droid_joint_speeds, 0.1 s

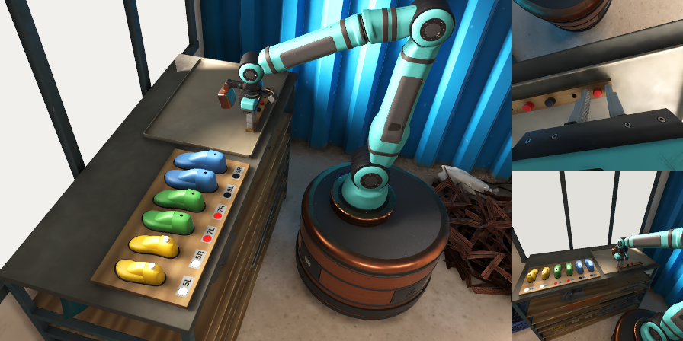R joints -13 -10 126 0 64 9, 503 100 30, 0 0 -100, -6 100 0, 28. Camera 61 1299 1025, 24 -68 -70, -94 -34 1

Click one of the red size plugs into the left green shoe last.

[0.00, 0.00, 0.00, 0.00, 0.00, 0.00, 1.00]
